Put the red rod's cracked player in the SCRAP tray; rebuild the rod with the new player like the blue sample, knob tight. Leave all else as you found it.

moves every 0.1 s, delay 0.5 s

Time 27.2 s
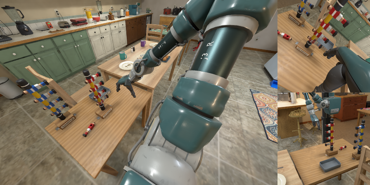C545 R481600351500600500412499548096t515488623i524605624m506606625r490540566l478539560e551490313 E439545

B508468460
B506476469
B504484479
B502492490
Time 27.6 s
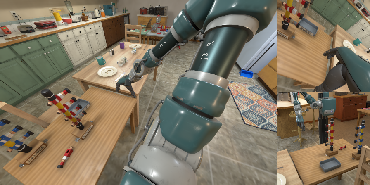C546 R481600350500600500412499548096t515488623i524605624m506606625r490540566l478539560e550490312 E438545

hold
hold
hold
hold
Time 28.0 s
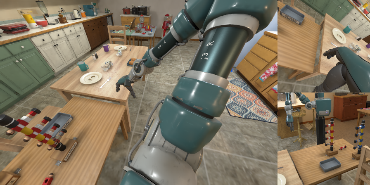C546 R480600350500600500412499547096t515488623i524605624m506606625r490540566l478539560e548490310 E438545

hold
hold
hold
hold
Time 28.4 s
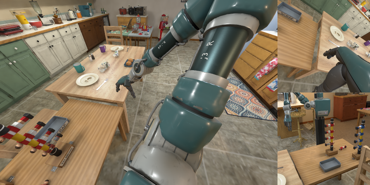C545 R481600350500600501412499547096t515488623i524605624m506606625r490540566l478539560e548490311 E438545

E504500
E521502
E550505
E584509
